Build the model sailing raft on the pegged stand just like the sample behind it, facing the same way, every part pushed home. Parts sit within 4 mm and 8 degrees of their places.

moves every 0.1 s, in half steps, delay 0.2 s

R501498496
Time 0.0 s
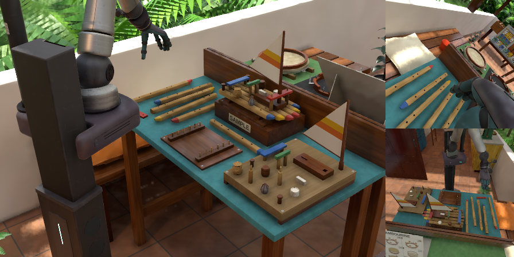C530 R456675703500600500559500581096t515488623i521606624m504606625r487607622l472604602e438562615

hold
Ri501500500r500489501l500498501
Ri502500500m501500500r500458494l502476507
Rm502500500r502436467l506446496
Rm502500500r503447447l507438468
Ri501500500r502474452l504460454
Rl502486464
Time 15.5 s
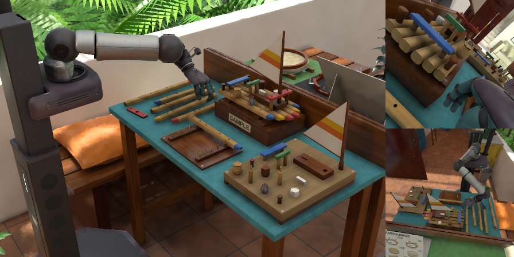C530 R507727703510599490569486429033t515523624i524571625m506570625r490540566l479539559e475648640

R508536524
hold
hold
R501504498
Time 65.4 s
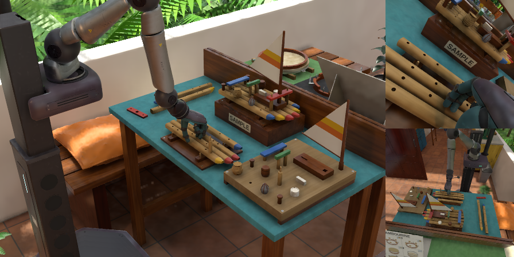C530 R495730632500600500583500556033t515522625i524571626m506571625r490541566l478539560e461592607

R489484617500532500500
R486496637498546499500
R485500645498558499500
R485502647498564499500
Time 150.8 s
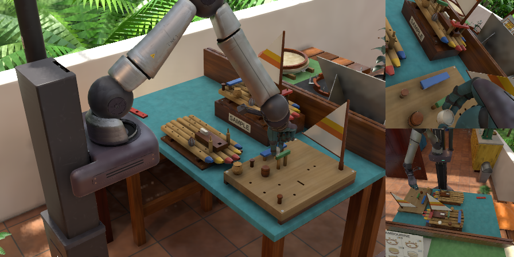C530 R558707574500600500541500591020t516528624i524564625m506563625r490541557l478541551e503582559

R414498648
R414498648
R414498648
R414502648
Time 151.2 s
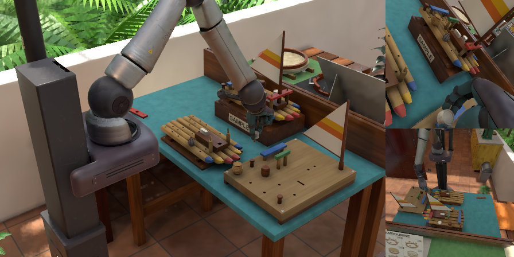C530 R543707602500600500541500591020t516528624i524563625m506563625r490543556l478542551e492578570

R414510648
R420526639e451530574
R427548625e453550585
R442564598
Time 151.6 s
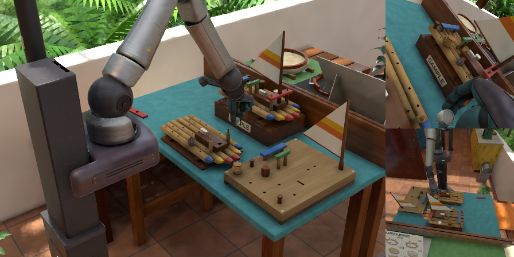C530 R531708623500600500541500591020t516528624i524563625m506563625r490543556l478542551e485579577

R461572563
R481566531
R492552512
R497536503
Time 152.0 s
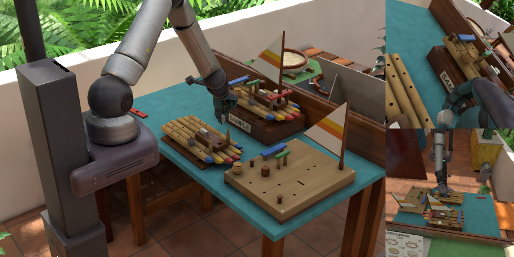C530 R520718642500600499541501591020t516528624i524563625m506563625r490543556l478542551e478590592

hold
hold
hold
hold
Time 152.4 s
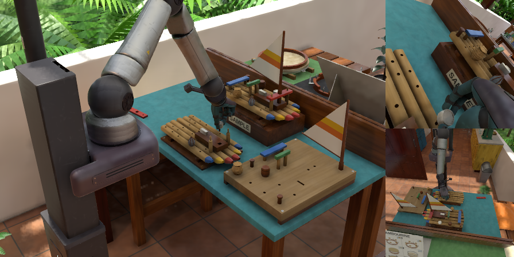C530 R519724643500600500541500591020t516528624i524563625m506563625r490543556l478542551e478594595

hold
Rt499511497
R499498496
hold
hold
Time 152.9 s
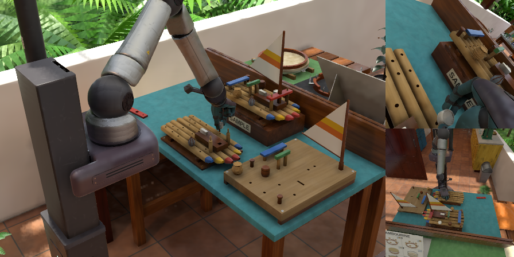C530 R519724643500600500541500591020t516528624i524563625m506563625r490543556l478542551e478594595

R501498496
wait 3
R498502495501500496500
R498504495503500492500
R498504495503500492500
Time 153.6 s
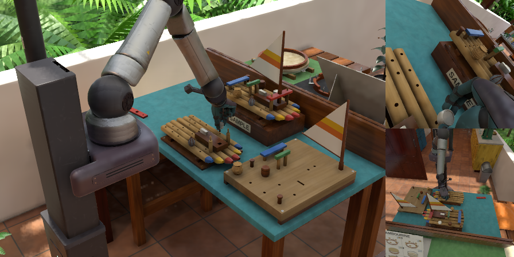C530 R520724643500600500541500591020t515529624i524563625m506563625r490543556l478542551e478594595

R499504496
R501504496
R499506496
R499508497
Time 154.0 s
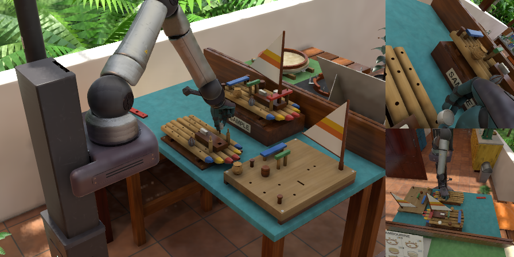C530 R520725642503600501541498591020t515529624i524563625m506563625r490543556l478542551e474595598

R499510497
hold
Rt500510498m499492497
hold
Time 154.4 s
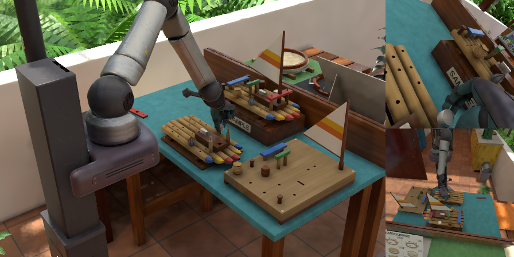C530 R520727642504600501541498591020t515529624i524563625m506563625r490543556l478542551e474597599

hold
R501506498
R501514498
R499522497
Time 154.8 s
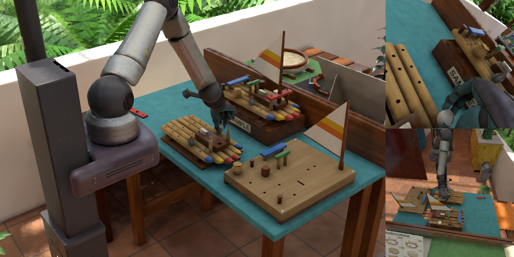C530 R520727642504600501541497591020t515528624i524563625m505562625r490543556l478542551e474597599

R499522497
R499516497
hold
hold
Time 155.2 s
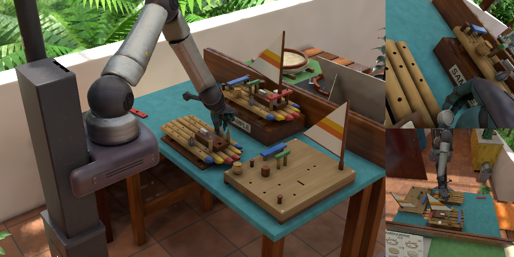C530 R520731642504600501541498591020t515528624i524563625m505562625r490543556l478542551e474600601

hold
Rt500506499i500499500m500496499
R499500497t500501500i500501500m500500501
Rt500498500i500502500m500502500
Rt500496500i500504500m500504500
Rt500492500i500508500m500509499r500499502l500499501
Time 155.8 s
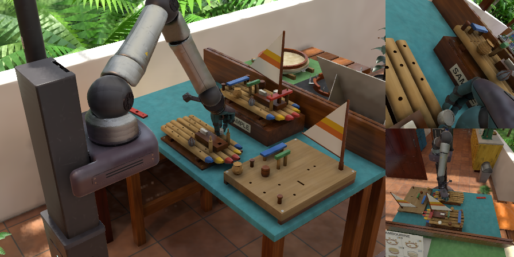C530 R520731642504600501541497591022t515527625i524564625m505563626r490543556l478542551e474601601

R499498497t500492500m500510500r500499504l500499504
R499492496t500492500m501506500l500499503
R499482496t500494500r500499506l501499505
R501468498t500499500l500500503
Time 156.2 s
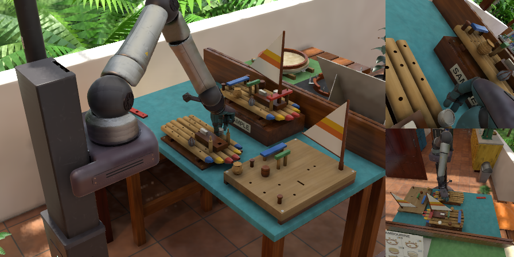C530 R520731642504600501541498591037t515520624i524572625m506573625r490542559l478540554e474600601

R499456497t500502500r500499505l500500503
R499458497t500504500r500499503l500500502e495466483
R499466497t500503500r500500502
R501478498r500500501
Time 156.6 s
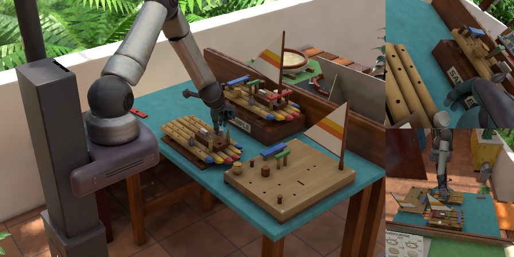C530 R520726642504600501541497591038t515519624i524572625m506573625r490540564l478540557e474597599

Rl500499501
hold
hold
R499498497l501500501
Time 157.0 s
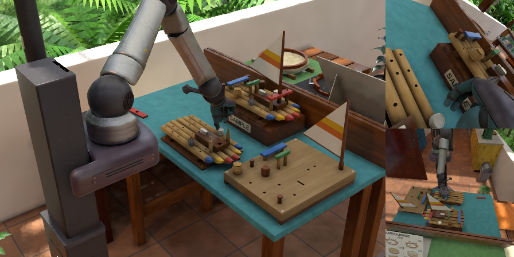C530 R520723642504600501541497591036t515521624i524572625m506573625r490540566l478539559e474593597

hold
R499494497t500494500i500506500m500506500
R499484497
R503466492
R508446484
R521438459
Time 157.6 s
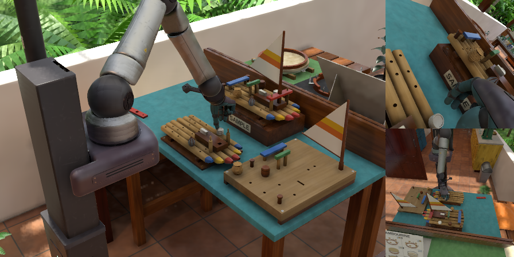C530 R520721642504600501541497591046t515517624i524577625m506578625r490540566l479539560e474593597

R540446427499500502500
R552462393e545460437
R554480369e548472443
R545490353499500504500e546480448
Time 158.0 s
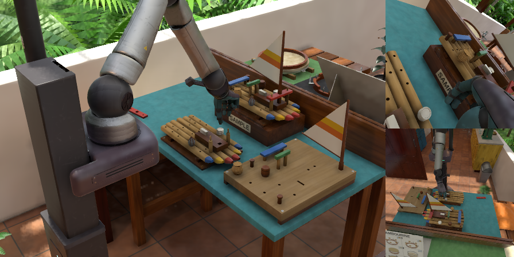C530 R524713635503600501541498591048t515515624i524578625m506578625r490540566l479539560e477585589

R530496341
R519498337
R504500336501500504500
R497506340
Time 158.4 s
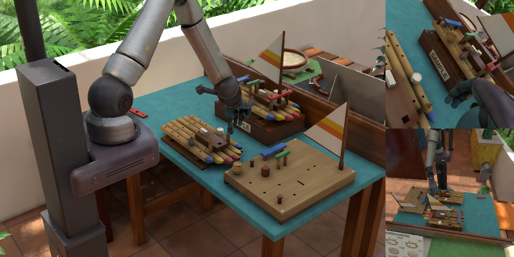C530 R531711608502600500541499591048t515515624i524578625m506578625r490540566l479539560e486580578

R491516349
R489536373499500502500
R491554412
R494566449e551562512
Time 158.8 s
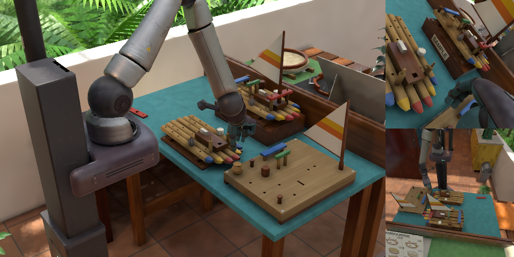C530 R531713586501600501541499591048t515515624i524578625m506578625r490540566l479539560e491579572

R496568475
R498560489
R499548496
R499532497
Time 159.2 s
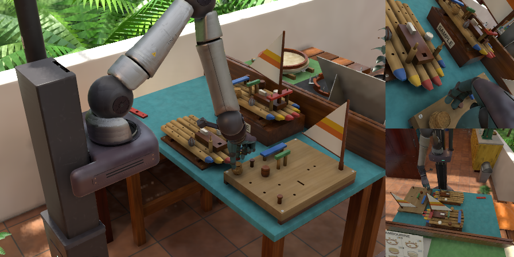C530 R530723578500600500541500591048t515515624i524578625m506578625r490540566l479539560e500588572

R499518497
hold
hold
hold
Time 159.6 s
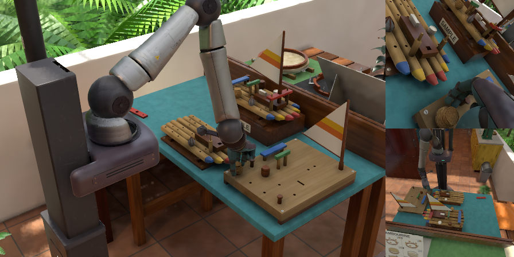C530 R530728577500600500541500591048t515515624i524578625m506578625r490540566l479539560e504594574

hold
Rt500506500i500495500m500495500
hold
Rm500495500
Rt500504500i500496500m500495500
Rt500504500i500496500m500495500
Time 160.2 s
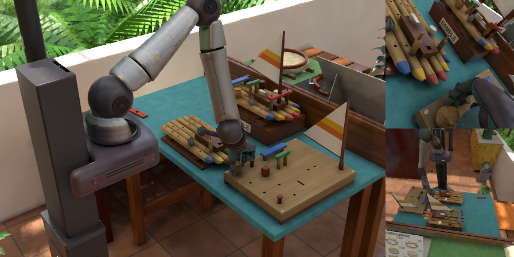C530 R530728577500600500541500591039t515520624i524574625m506574625r490540566l479539560e504595574

Rm500495500
Rt500504500i500496500m500495500
Rt500499500i500496500m500501500
Ri500499501m500501500
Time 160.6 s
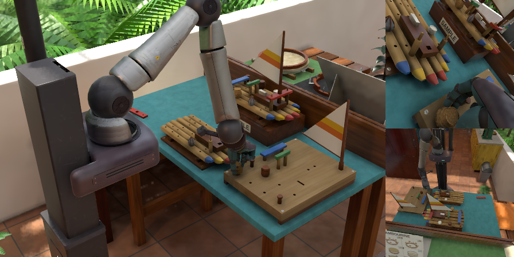C530 R530728577500600500541500591032t515523625i524570625m506570626r490540566l479539560e504595574

Rt500505499i499500500m500497499l500500499
Rt501510498i499498499m500494498r500500497l500500497
Rt500508499m500495499
R498494499t500508499i500497499r500500497
